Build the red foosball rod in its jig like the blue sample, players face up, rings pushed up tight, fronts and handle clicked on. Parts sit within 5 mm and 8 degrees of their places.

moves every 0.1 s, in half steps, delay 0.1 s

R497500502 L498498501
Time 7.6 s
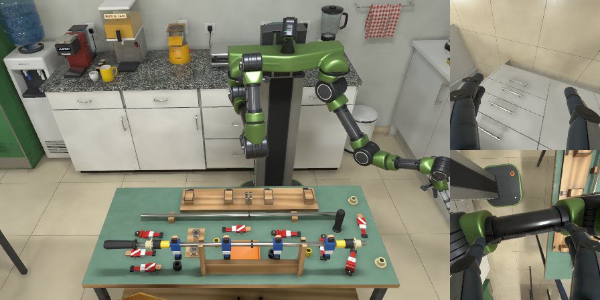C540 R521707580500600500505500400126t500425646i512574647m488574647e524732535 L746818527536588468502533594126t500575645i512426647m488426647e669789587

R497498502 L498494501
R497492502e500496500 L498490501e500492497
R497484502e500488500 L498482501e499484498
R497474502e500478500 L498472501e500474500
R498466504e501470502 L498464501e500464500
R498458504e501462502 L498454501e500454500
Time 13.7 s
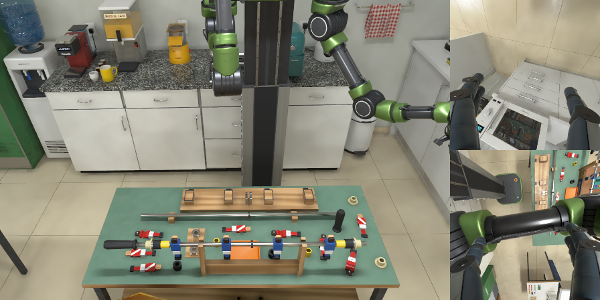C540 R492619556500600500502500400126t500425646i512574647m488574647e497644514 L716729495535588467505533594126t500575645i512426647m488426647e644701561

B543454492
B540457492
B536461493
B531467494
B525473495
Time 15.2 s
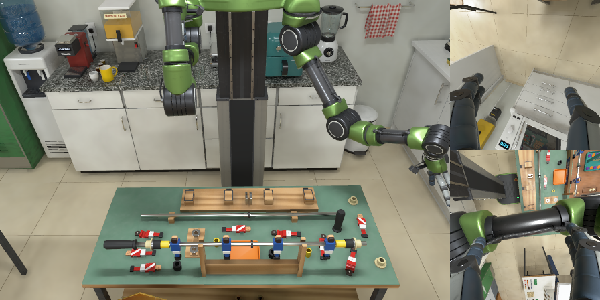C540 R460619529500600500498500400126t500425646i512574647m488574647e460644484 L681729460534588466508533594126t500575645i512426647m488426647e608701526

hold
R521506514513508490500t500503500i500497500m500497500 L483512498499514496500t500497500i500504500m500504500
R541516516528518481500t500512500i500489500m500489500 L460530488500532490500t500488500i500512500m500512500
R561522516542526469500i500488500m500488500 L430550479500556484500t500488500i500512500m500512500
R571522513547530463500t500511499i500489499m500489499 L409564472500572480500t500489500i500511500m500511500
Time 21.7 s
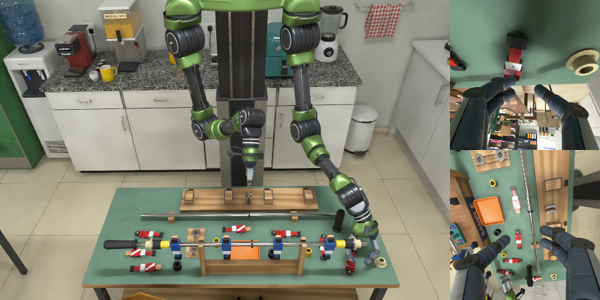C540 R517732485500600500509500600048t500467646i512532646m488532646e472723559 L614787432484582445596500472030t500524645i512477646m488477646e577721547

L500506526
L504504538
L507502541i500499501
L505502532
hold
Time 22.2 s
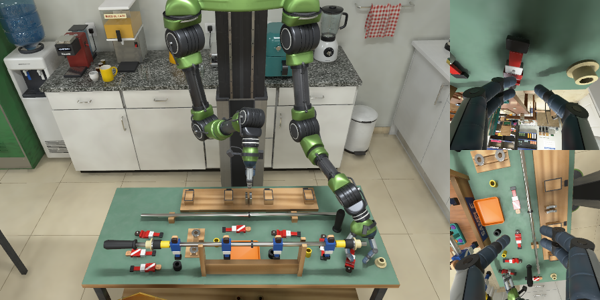C540 R516732485500600500509500600048t500467646i512532646m488532646e472723559 L614788436484582444596500472029t500524645i512478646m488477646e577722550

hold
hold
Li500498501
hold
L499494506t500509500i500488501m500491500
L499476508502500499500i500486501
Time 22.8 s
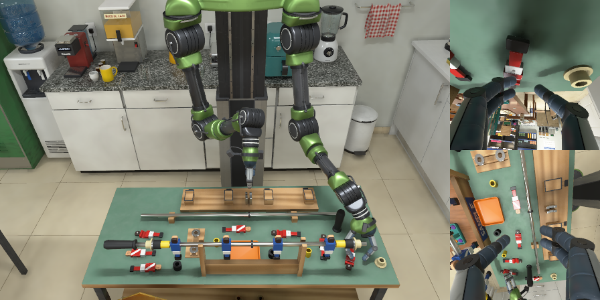C540 R516732485500600500509500600048t500467646i512532646m488532646e472723559 L615788437484582445596500472029t500524645i512478646m488477646e576723552

L496458511515504493500i500486500
L490446516540510483500i500496500
L481452518563516476500i500501499
L474468515577518472500i500504500
L474494513576518473500
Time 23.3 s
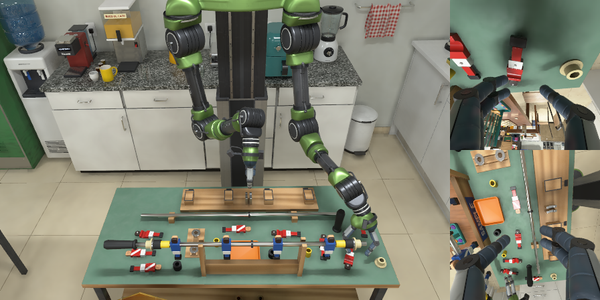C540 R517732485500600500509500600048t500467646i512532646m488532646e472723559 L614782440488591461595499468049t500533645i512465647m488468646e576722549

L481518508560514479500
L487526506540510486500
L494520505
hold
hold
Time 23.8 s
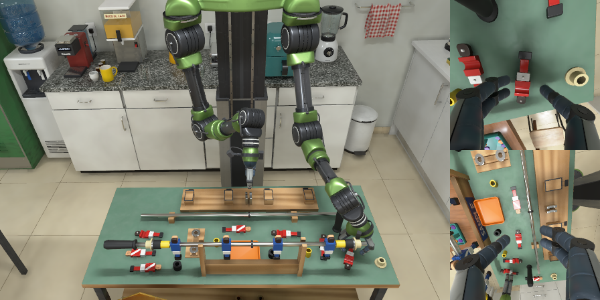C540 R516732484500600500509500600048t500467646i512532646m488532646e472723559 L611785442499600499591500459048t500533645i512468647m488468646e576716534

hold
hold
L497514502502500499500
L495530504
L495540507
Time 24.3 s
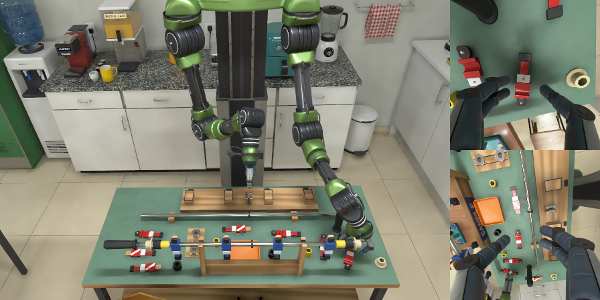C540 R516732485500600500509500600048t500467646i512532646m488532646e472723559 L611785442500600500591500459048t500533645i512468647m488468646e576716533

L495538507499498498500
L496526508
hold
hold
hold
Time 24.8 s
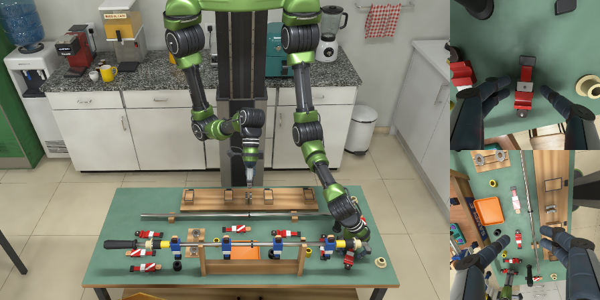C540 R516732485500600500509500600048t500467646i512532646m488532646e472723559 L610792443500600500592500460048t500533645i512468647m488468646e576715533

hold
L498498501t500495500i500505500m500505500
hold
L498498501i500505500
Lt500495500i500506500m500504500
Lt500495500i500505500m500504500
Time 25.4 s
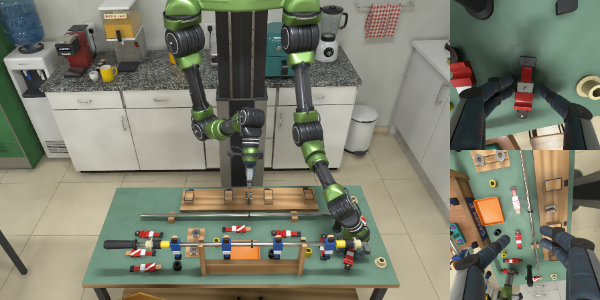C540 R516732485500600500509500600048t500467646i512532646m488532646e472723559 L610793443500600500592500460039t500529645i512473647m488473646e576715533

Li500506500m500504500
Lt500495500i500506500m500504500
Lt500496500i500506500m500504500
Lt500496500i500506500m500504500
Lt500499500i500501500m500500501
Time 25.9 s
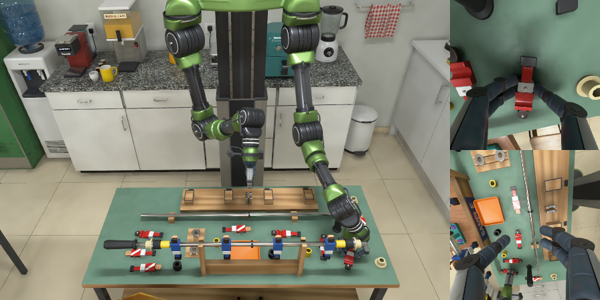C540 R516732485500600500509500600048t500467646i512532646m488532646e472723559 L610793443500600500592500460026t500522645i512481647m488478646e576715533

Lt500495498i500504498m500503499
Lt500490497i500507497m500507498
Lt500487495i500510496m500510496
Lm500509497
Lt500488496i500511497m500510497
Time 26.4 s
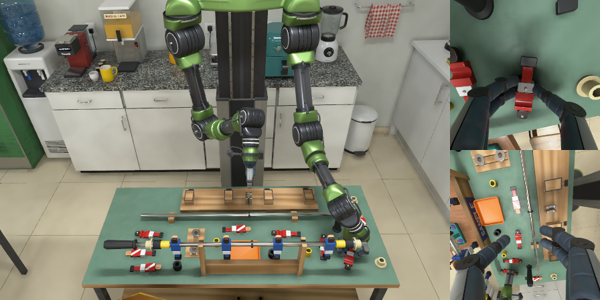C540 R516732485500600500509500600048t500467646i512532646m488532646e472723559 L610793443500600500592500460023t500520645i512482647m488479646e576715533

hold
hold
R505520496 L497482502
R513544490 L491466505501500502500
R524578481 L473440514502500509500
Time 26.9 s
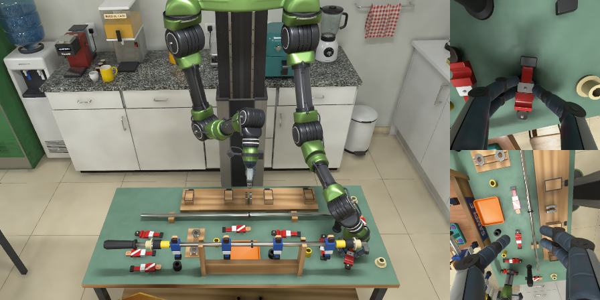C540 R517732484500600500509500600048t500467646i512532646m488532646e472723559 L610792443500600500592500460023t500520645i512482647m488479646e576716533

R530600474 L451422526503498520500
R535618470 L434410542505496532500
R538624470 L426406558507494538500
R539626469499502498500 L427406575508492539500
R539622469 L432410589508492537500
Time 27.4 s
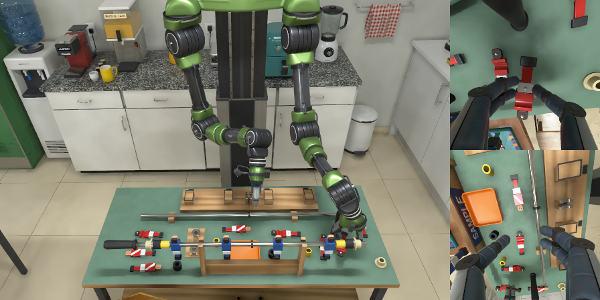C540 R523753479500600501509500600048t500467646i512532646m488532646e472723560 L600777449486599502591514462022t500520645i512482647m488479646e575719540

R533606474 L444420603509492531500
R527582479 L455432617510490523500
R516550488 L467448630511488514500
L476464638509486505500
L480484643508484497500
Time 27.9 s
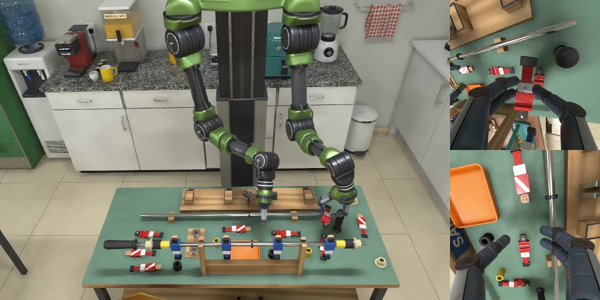C540 R530773473500600501510499600048t500467646i512532646m488532646e475722556 L589762470467594505589533470022t500520645i512482647m488479646e572724554

L484502645507482489500
L483520643508482481500
L482536639506480475500
L479552631504478466500
L477564623502476460500
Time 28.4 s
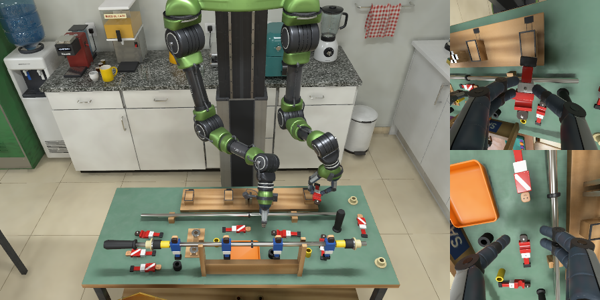C540 R530774473500600500510500600048t500467646i512532646m488532646e475722556 L585763499474597505595526483022t500520645i512482647m488479646e566726581

L479566596502478460500
L485560568500482464500
L491542537500488477500
hold
hold
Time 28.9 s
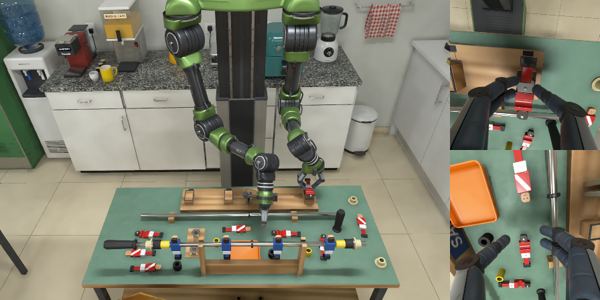C540 R530774473500600500510500600048t500467646i512532646m488532646e476722556 L582775517499600504600501497022t500520645i512482647m488479646e568723601

hold
hold
hold
hold
L500510503
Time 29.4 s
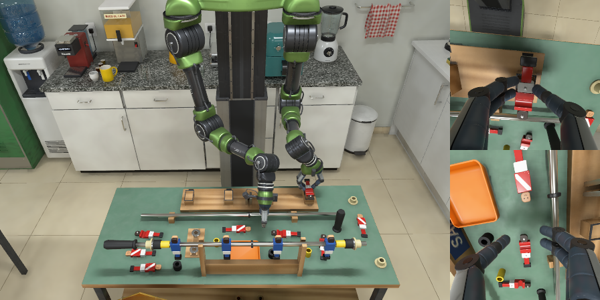C540 R530774473500600500510500600048t500467646i512532646m488532646e476722556 L582776518500600504600500498022t500520645i512482647m488479646e569722602

L500520503501498504500
L500522503
L500518503
hold
hold
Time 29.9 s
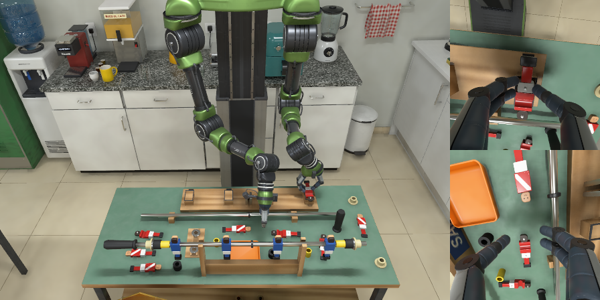C540 R530774473500600500510500600048t500467646i512532646m488532646e476722556 L582780518498600505600502499022t500520645i512482647m488479646e568722602

hold
hold
Lt500494499i500506498m500505499
Lt500501500i500501500m500501500
Lt500501500i500498500m500498500
Lt500502500i500497500m500497500
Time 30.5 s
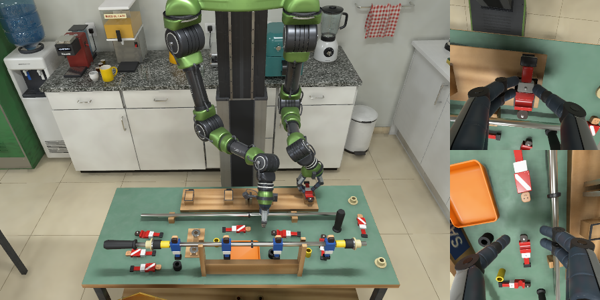C540 R530774473500600500510500600048t500467646i512532646m488532646e476722556 L582780518498600505600502499024t500521645i512482647m488478646e568722602

Lt500503500i500496500m500496500
Lt500508500i500489500m500492500
Lt500509500i500489500
Lt500507500
Li500496499m500497500
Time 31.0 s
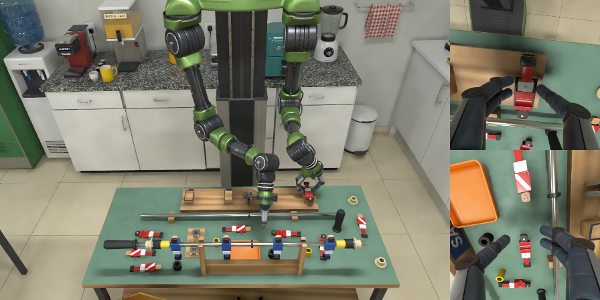C540 R530774473500600500510500600048t500467646i512532646m488532646e476722556 L582780518498600505600502499040t500529645i512472647m488471647e568722602

Lt500502500
L498490501
L500474503
R508502501 L518458501
R523506497 L548452500
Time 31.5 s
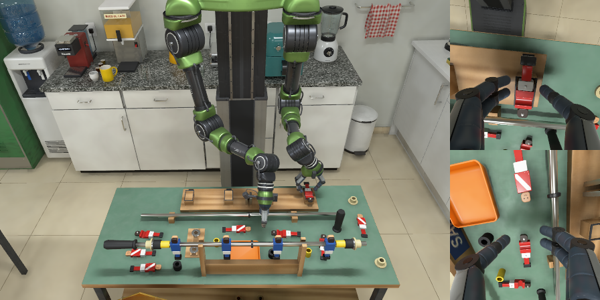C540 R530774473500600500510500600048t500467646i512532646m488532646e476722556 L582779518498600505600502499047t500533645i512468646m488468647e568722602

R551508493 L582462497
R578510489 L604480497
R600518485 L604494497499500498500
R607530484500498500500 L590500498
R591540487 L563500499
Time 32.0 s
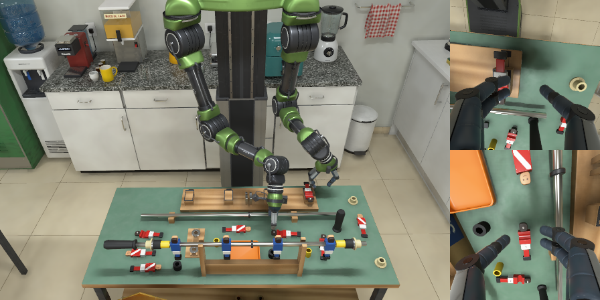C540 R541777471500600500510500600048t500467646i512532646m488532646e483718551 L598773517497600505600503499047t500533645i512468646m488468647e562723599

R563546493 L534500501
R532538498
R511524501
hold
hold
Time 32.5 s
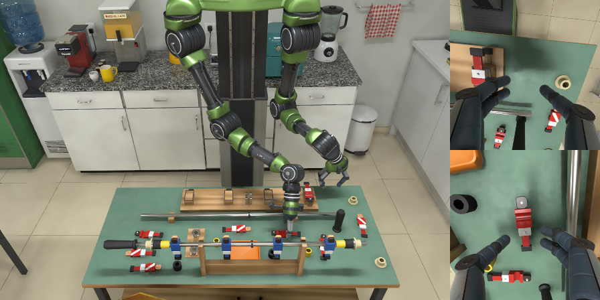C540 R554785469500600501509500600048t500467646i512532646m488532646e494712544 L606773517498600504600502499047t500533645i512468646m488468647e560724596

hold
hold
R498514501
R498530501
R498540501
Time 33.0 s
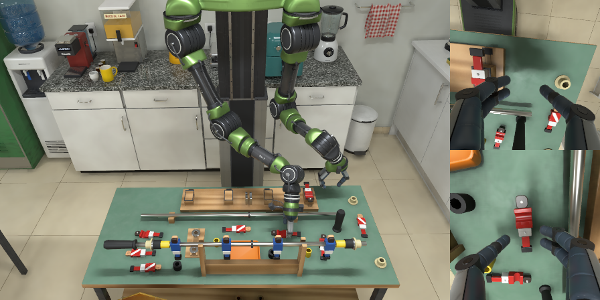C540 R555786469500600500509500600048t500467646i512532646m488532646e494712544 L606773517498600504600502499047t500533645i512468646m488468647e560724596

R498540501
R497528502
hold
hold
R498498501
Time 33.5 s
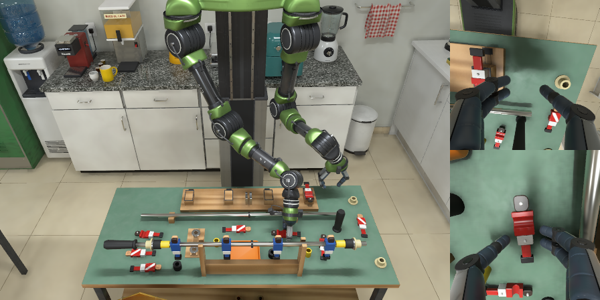C540 R554793469500600500509500600048t500467646i512532646m488532646e495710542 L606773517498600504600502499047t500533645i512468646m488468647e560724596

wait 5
R498496501
hold
hold
hold
hold
R498496501
hold
hold
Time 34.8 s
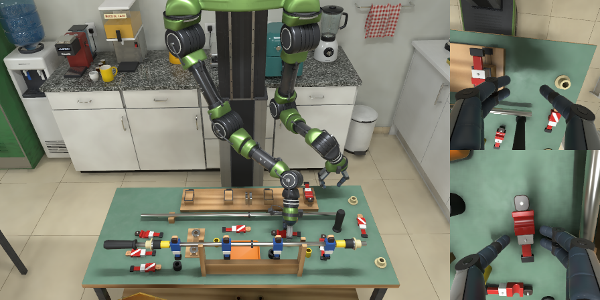C540 R554792469500600500509500600048t500467646i512532646m488532646e495710542 L606773517498600504600502499047t500533645i512468646m488468647e560724596

hold
Rt500504500i500496500m500496500
Rt500505500i500495500m500495500
Rt500505500
Rt500505500i500495500m500495500
Rt500505500i500495500m500495500
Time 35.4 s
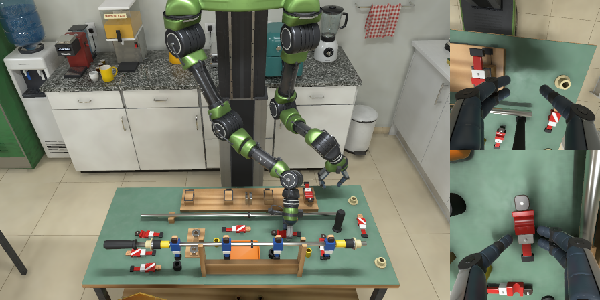C540 R554792469500600500509500600039t500472646i512528646m488528646e495710542 L606773517498600504600502499047t500533645i512468646m488468647e560724596

Rt500505500i500495500m500495500
Rt500505500i500495500m500495500
Rt500505500i500495500m500495500
Rt500505500i500495500m500495500
Rt500500499i500501500m500495500
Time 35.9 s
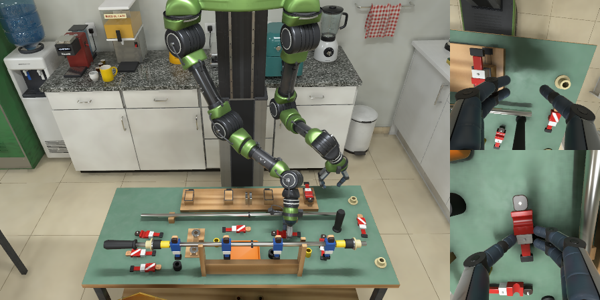C540 R554792469500600500509500600026t500478646i512522647m488520646e495710542 L606773517498600504600502499047t500533645i512468646m488468647e560724596

R498498504t500501500i500499500m500499500
Rt500507498i500495498m500497499
Rt500512496i500491497m500494498
Rt500515495i500488497m500491497
R498498501t500513495
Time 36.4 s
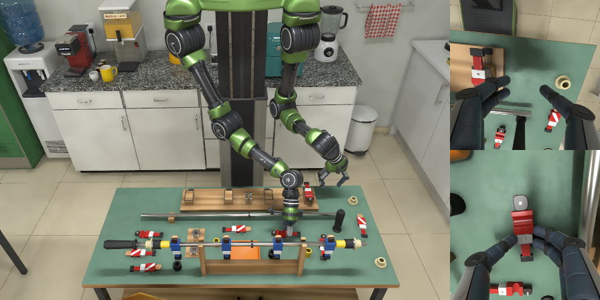C540 R554792469500600500509500600023t500480645i512522647m488519647e495710543 L606773517498600504600502499047t500533645i512468646m488468647e560724596

Ri500488497
Ri500488496m500490496
R497490502500502500500 L490498490501502502500
R497478502 L476496470501504504500
R491464505502514493500t500510497i500490497m500492498 L457494442501508507500
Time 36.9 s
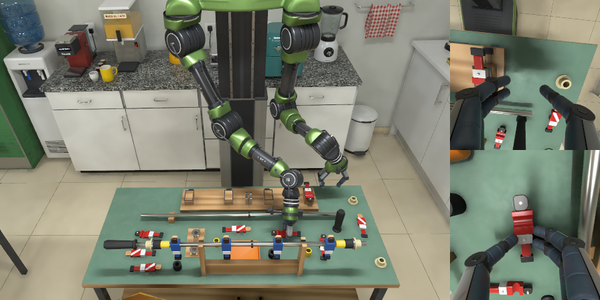C540 R554791469500600500509500600022t500480645i512521647m488518646e495710543 L605773516498600505600502498047t500533645i512468646m488468647e560724596

R482456506510534480500t500508497i500492497m500494498 L436488415500512510500
R469452512515556468500 L424482397500514513500
R455450517520570461500t500509497i500491497m500493498 L419474388499512511500
R446452525519578460500t500511496i500490497m500492497 L426472380499510506500
R436452532519582460500t500512496i500489497m500491497 L437476374497506500500
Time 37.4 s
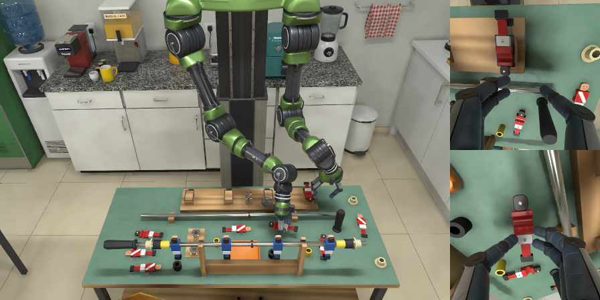C540 R550782471519598506539487591023t500480645i512521646m488519646e488715546 L592770497492600505599509491047t500533645i512468646m488468647e566726582

R428454538519584462500 L456490369497504492500
R422458543518586465500 L479512369494500487500
R416462548517586466500 L496528378494498487500
R412468554515588468500 L506534398496498488500
R411472558515588470500 L507528428
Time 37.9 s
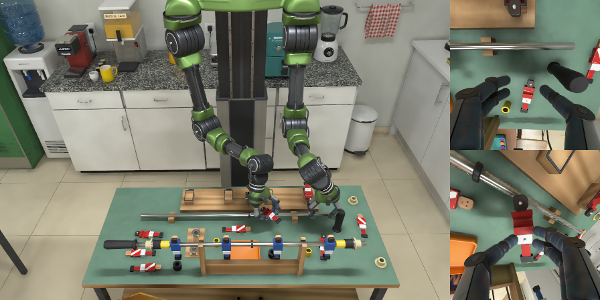C540 R535773479546589497577462551023t500480645i512521646m488518646e473722557 L586771470498600504599502489047t500533645i512468646m488468647e568725558

R409476562515590470500 L505516461
R407482563515590473500
R407488566513590474500
R410492566511590476500
R414498565511592476500
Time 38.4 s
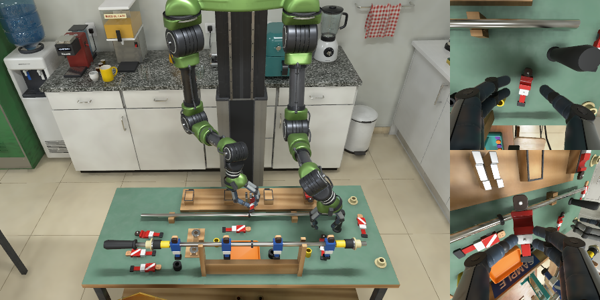C540 R517769490553580472582443492022t500480645i512521646m488518646e458726576 L587774463500600503599500489047t500533645i512468646m488468647e568723550

R417502563513592477500
R420504563513592477500
R424506562514592479500
R430510560514592479500
R433512558514592479500
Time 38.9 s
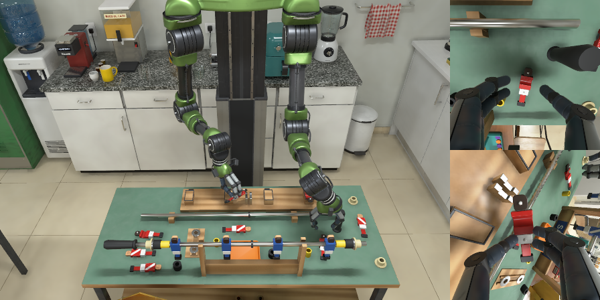C540 R500770502538576447549435442022t500480645i512521646m488518646e447724596 L587774463500600503599500489047t500533645i512468646m488468647e568723550

R438512554514590479500
R443512550515590478500
R446512548518590478500
R449510545520590477500
R451510544524590476500
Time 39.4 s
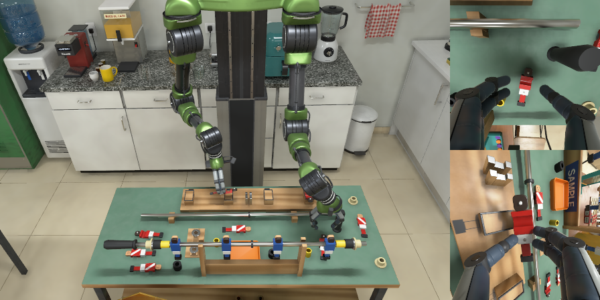C540 R486772512512579439492440421022t500480645i512521646m488518646e442719609 L587774463500600503599500489047t500533645i512468646m488468647e568723550

R455506540523582477500
R462504535522572480500
R473502527516552485500
R484500515511530491500
R493500508
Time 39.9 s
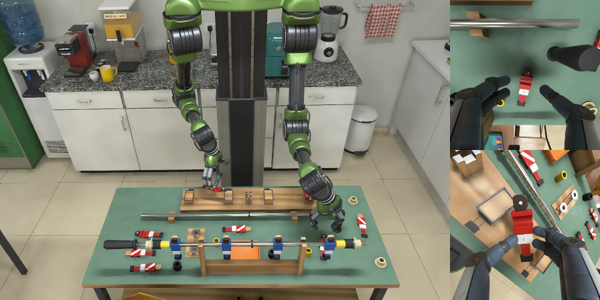C540 R478774520495587450444456430022t500480645i512521646m488518646e444717617 L587774463500600503599500489047t500533645i512468646m488468647e568723550

R498500504502504499500
hold
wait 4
L501500504
hold
hold
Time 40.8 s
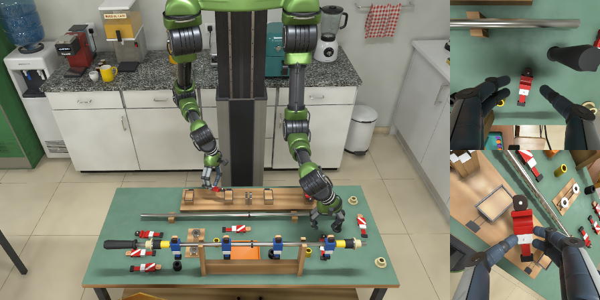C540 R477774520494587452441458431022t500480645i512521646m488518646e444717617 L587774463500600503599500489047t500533645i512468646m488468647e568723550

hold
L501498502
R501490502e500490500 L501488502e502490499
R501472502e500474500 L500472500e502474499
R501454502e500458500 L500452500e500458500
R500440503e500448500 L500440503e500448500
